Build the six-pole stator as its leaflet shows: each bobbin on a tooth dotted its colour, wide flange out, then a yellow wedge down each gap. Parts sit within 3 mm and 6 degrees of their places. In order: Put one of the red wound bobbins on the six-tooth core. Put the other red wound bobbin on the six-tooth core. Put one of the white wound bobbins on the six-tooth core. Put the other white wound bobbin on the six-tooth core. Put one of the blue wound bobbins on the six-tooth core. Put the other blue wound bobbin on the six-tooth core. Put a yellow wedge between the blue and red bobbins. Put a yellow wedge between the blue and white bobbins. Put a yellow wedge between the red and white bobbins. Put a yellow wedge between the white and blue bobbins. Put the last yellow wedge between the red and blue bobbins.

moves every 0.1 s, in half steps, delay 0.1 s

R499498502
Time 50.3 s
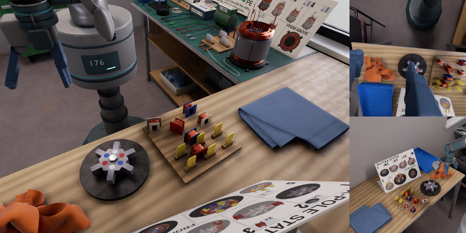C545 R436576354500600500594500533090e425453429

E505510
E516535
E530567
E541592
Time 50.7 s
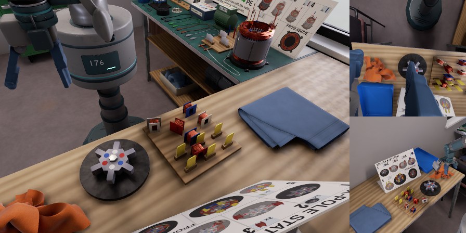C545 R436576354500600500594500533090e425453429

E544597
E536580
hold
hold
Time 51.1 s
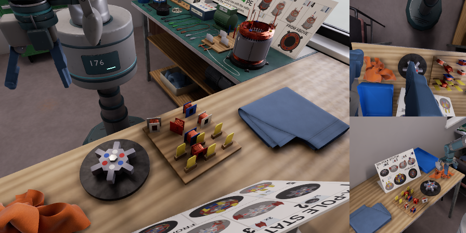C545 R436576354500600500594500533090e425453429

hold
hold
hold
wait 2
R528508499500508500460
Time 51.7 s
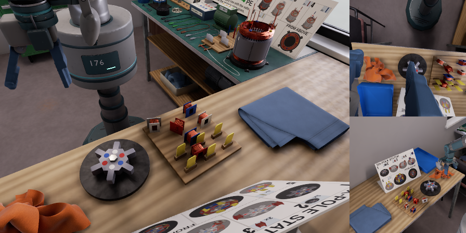C545 R436576354500600500594500533090e425453429

R558522493501518498460
R587536487501530498460
R603540484499542496460
R610544486499550496478
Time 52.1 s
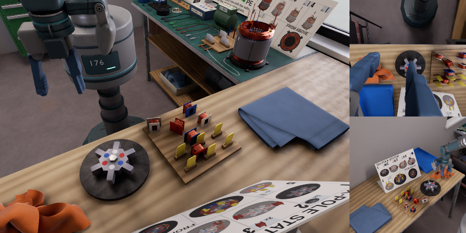C545 R446581352500600501598499522051e430456424

R611544485499558494500
R613546483498562494500
R613544482497566492500
R613546483497566492500
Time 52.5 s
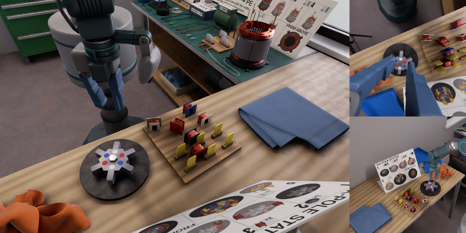C545 R470590348503600500598497482029e442464417

R612544482496566493500
R613546482495566494500
R612546481494562494500
R609546481495556494500
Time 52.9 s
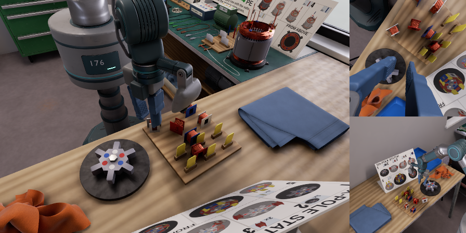C545 R493601344506600496579493439029e455474412

R605546482494550494500
R588546486495538496500
R567542491497526498500
R539530494497516498500
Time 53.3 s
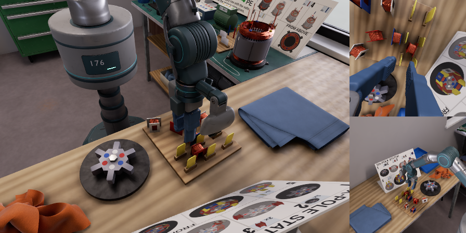C545 R515611341505599491552490415029e468487408

R519520495
R505510498
R500504500
hold
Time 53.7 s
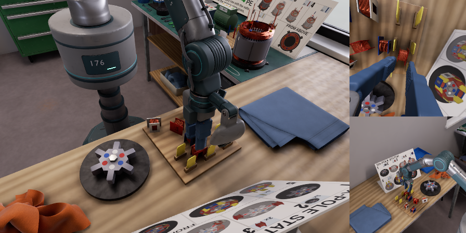C545 R521617339505599490546488412029e472494407

hold
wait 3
R496496503
R495494504
hold
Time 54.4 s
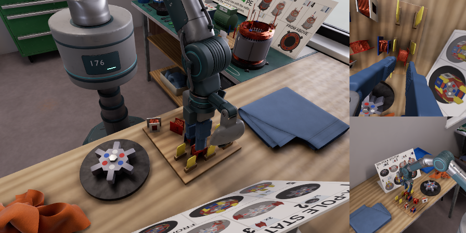C545 R521617339505599489546488412029e472494407

R497496501
hold
R497498501
R497510501
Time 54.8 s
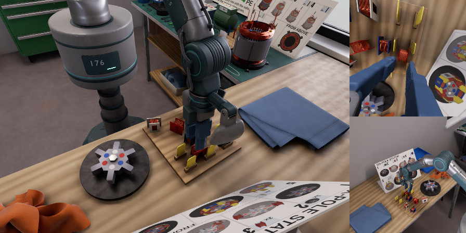C545 R521617339505599489546488412029e472493407

R498524499501502498500
R496528498
R498522499
R497510501
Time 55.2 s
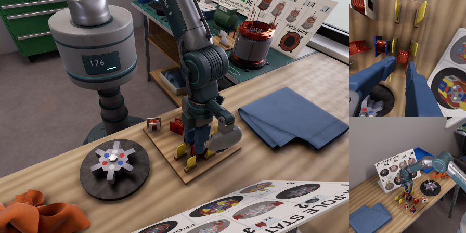C545 R520622339506599490545488411029e473496406

hold
hold
hold
R497498501
R499502502
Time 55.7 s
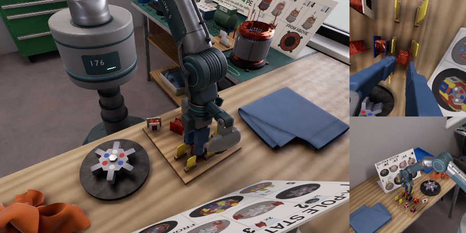C545 R520623339506599490545488412029e473497405

R499506502
R497506501
R497506501
R497504501
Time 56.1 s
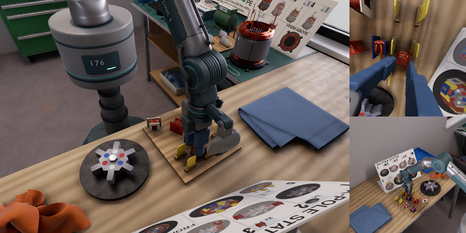C545 R520624339506599490545488412029e473498405

R499504502
R496502503
R496502503
hold
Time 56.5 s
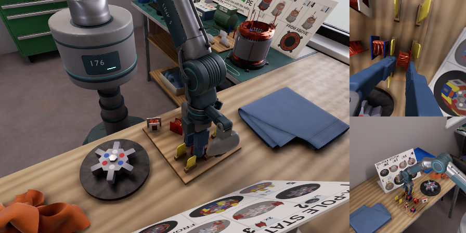C545 R520626339506599490545488412029e474499405

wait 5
R497496501500500500490
hold
hold
R498498504
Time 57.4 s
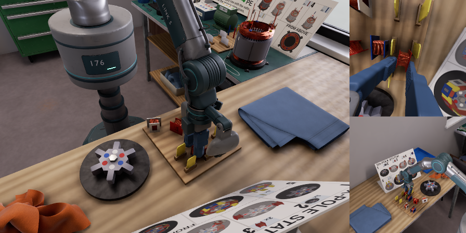C545 R520626339506599490545488412026e474499404

hold
hold
R497498501500500500494
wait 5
R499470502
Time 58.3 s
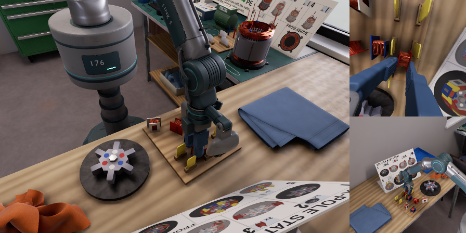C545 R520626339506599490545488412025e474499405

R499442502
R497418501498498499500
R494418504500492500500
R485426503500478500500
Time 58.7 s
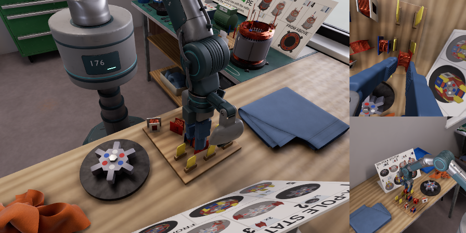C545 R520614339506599489546487412025e472493407

R470444504500462500500
R454464507500446500500
R441478509501434498500
R431490511501418499500
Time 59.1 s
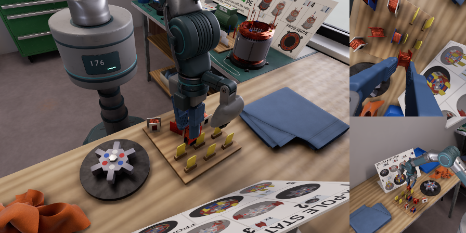C545 R514605340509599491571487431025e466484410

R423496511500406500500
R418502512499396498500
R417504513501394497500
R421512512502402500500
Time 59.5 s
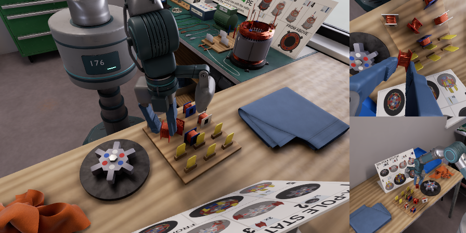C545 R498605343514599499599486492025e457478408

R428520511502416500500
R447530511500436500500
R466540507500454500500
R482552505499476502500
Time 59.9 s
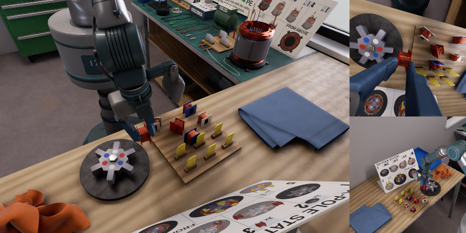C545 R485610345513599507588485545025e450479404

R494558503
R499546502
R499530502
R499514502
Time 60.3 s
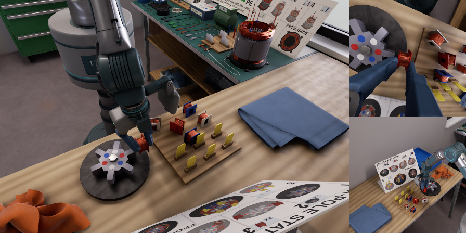C545 R484621345512599508585486550025e451486400

hold
R499498502
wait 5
R501498503
hold
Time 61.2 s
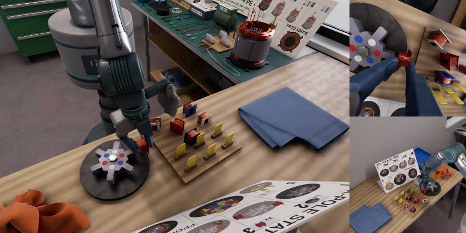C545 R484623345512599508585486550025e452487399

hold
hold
R497498501
R498502499500498500500
R497508498
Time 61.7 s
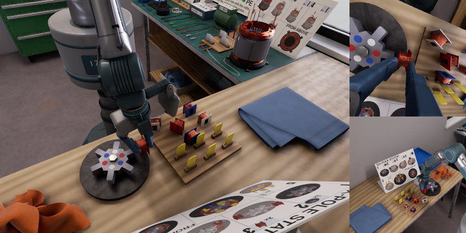C545 R484623345512599508585486550025e452487399

R496510500
R494506499
R492502498
R490498497
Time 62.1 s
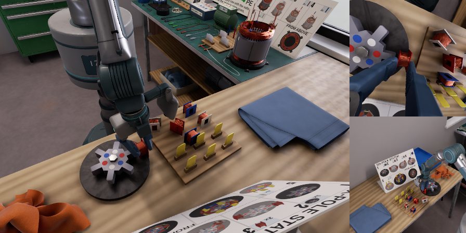C545 R483625344512599508585486551025e452489398

R489498496
R489496496
R489498496
R489498496
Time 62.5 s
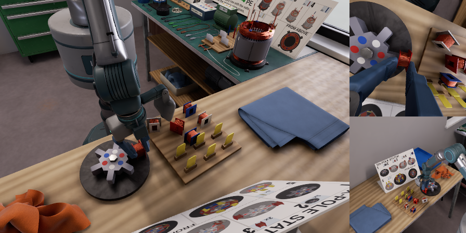C545 R481625343512599508585486551025e451489397

R487498494
R489496496
R489496496
R489496496
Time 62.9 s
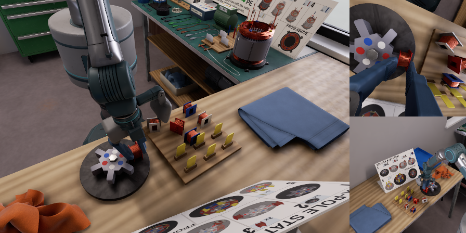C545 R479625342512599508585486551025e449490396

R489496496
R490496497
R490496497
R490496497
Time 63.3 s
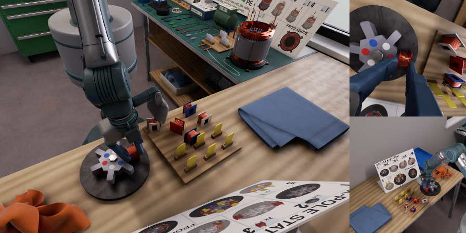C545 R477625341512599508585486551025e448490396

R490496497
hold
R496496500
hold
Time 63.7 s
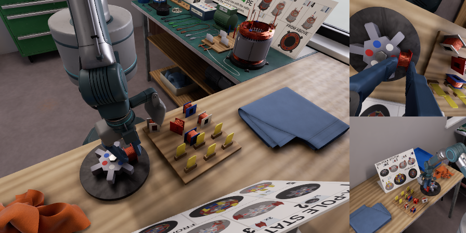C545 R476625340512599508585485551025e447490395

R499496502
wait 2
R499498502501500498510
R499498502501500498505
hold
R499498502
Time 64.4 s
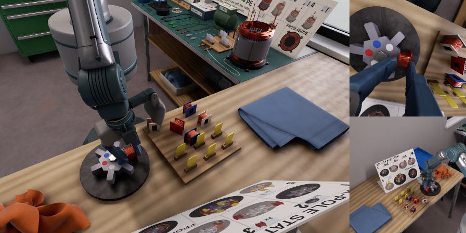C545 R476625340513599508585485551032e447490395

hold
hold
hold
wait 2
R501476503499500502522
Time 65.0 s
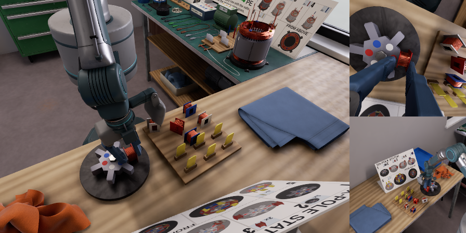C545 R476625340513599509585485551030e447490395

R502454504
R509446508499506502500
R516456516499514502500
R534468525499528502500
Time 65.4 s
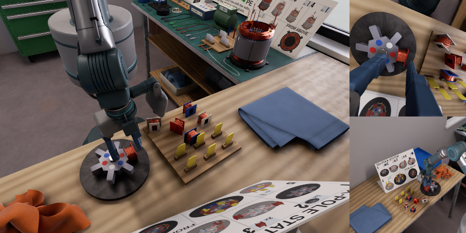C545 R477617341512599507586486548052e447486398

R552476535498544504500
R571486551498564508500
R583492558498580512500
R591498563499590512500
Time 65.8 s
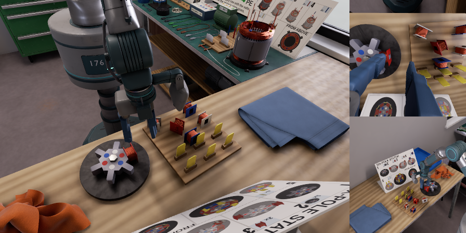C545 R489613349509600502599491514052e453480405

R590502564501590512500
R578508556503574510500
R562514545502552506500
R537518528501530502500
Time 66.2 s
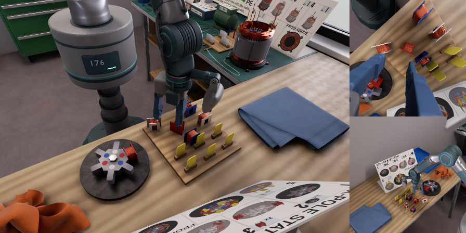C545 R507615360501600500591499458052e466480413

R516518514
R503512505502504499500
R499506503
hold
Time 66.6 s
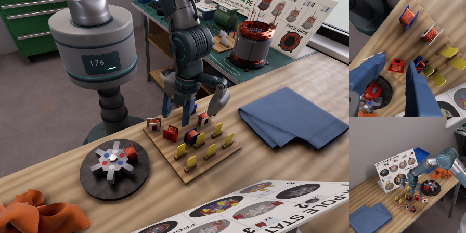C545 R511618363500600500586500449052e470483414

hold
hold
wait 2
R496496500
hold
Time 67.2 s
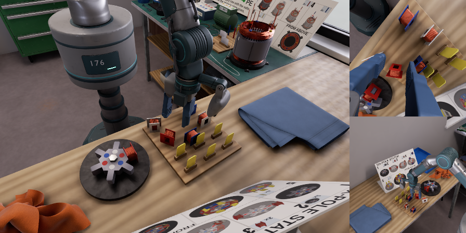C545 R511619363500600501586500450052e471483413

hold
hold
R495484496500498500500
R492470491500496500500
R485468481499494498500
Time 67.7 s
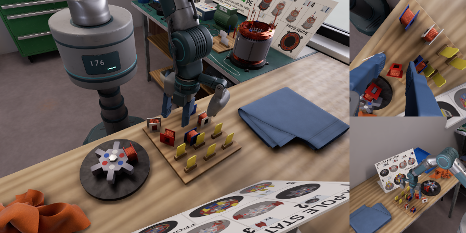C545 R510618363500600501587500450052e470483414

R481478474499492498500
R477490467498490501500
R477500465498490501500
R478510469500492500500
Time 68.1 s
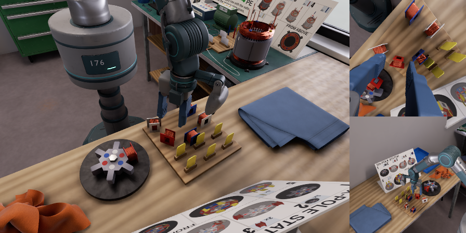C545 R507613357500600500589500455052e467481412

R481516474500494500500
R488518484
R493516494
R496510500
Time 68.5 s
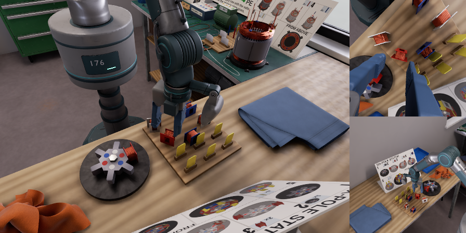C545 R504617352500600500591500459052e466485409

R496506502
hold
hold
hold
